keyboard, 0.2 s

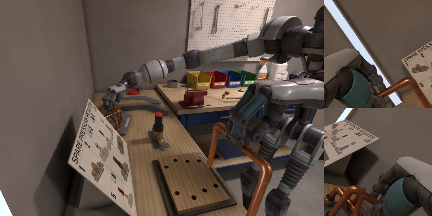R -297 418 938, -33 83 -46, -35 -56 -75, 9, tips 21 41 153, 35 70 155, 8 71 154. L 167 195 301, -48 87 -13, 83 50 23, 10, tips 22 -42 154, 34 -71 155, 8 -72 154. Base. Camera 1394, 1 40 92, 100 -3 0

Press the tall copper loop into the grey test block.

R> r4 x9 L> f1 x10
